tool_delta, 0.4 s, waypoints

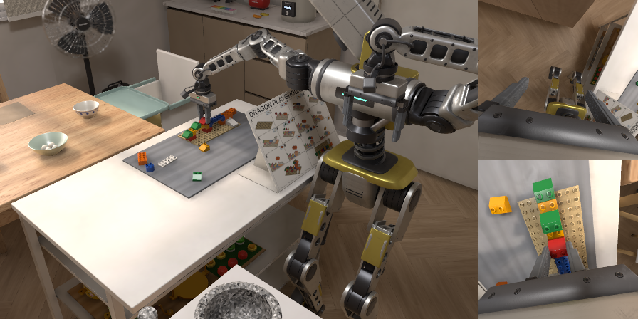R -157 849 1727, 0 100 0, -74 0 67, 30. L 292 478 920, 0 100 0, -75 0 66, 110. Base. Camera 924, -1 52 85, 100 1 0

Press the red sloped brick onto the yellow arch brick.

R501500514500500499470 L500501500 B501500501
